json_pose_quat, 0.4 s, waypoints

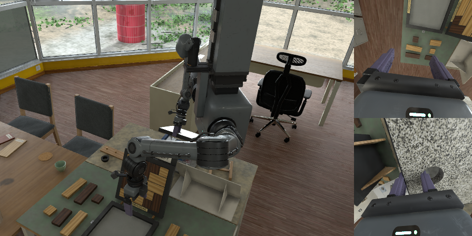R 131 -395 247, 27 38 -88, -51 -72 -47, 39. L 429 347 472, 0 0 -100, -60 -80 0, 94. Base. Camera 446 1136 1413, -17 -82 -55, -98 17 5
{"right": {"position": [0.131, -0.395, 0.247], "rotation": [0.229, -0.925, 0.296, -0.071], "gripper": 0.039}, "left": {"position": [0.429, 0.347, 0.472], "rotation": [0.000, -0.948, 0.317, 0.000], "gripper": 0.094}, "base": [0.000, 0.000, 0.000]}

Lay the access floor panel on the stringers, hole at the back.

{"right": {"position": [0.143, -0.379, 0.194], "rotation": [0.103, -0.947, 0.303, -0.031], "gripper": 0.000}, "left": {"position": [0.429, 0.346, 0.472], "rotation": [0.000, -0.949, 0.317, -0.001]}}
